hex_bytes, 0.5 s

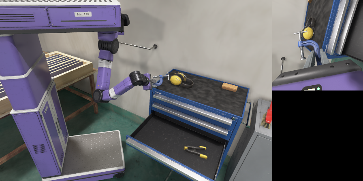R 148 632 1122, 54 53 65, 7 74 -67, 21. Camera 1015, 1 52 85, 100 -1 0

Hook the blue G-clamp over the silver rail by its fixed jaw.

5B4388AFF98E42F934FF6
